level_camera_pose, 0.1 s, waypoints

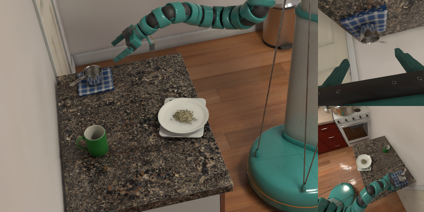R -294 1227 1701, -82 56 -10, 13 0 -99, 109. Camera 2251, -6 67 74, 100 9 0
R427807675418556490513500401109

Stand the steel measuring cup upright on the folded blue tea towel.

R427807675418556489513500401109
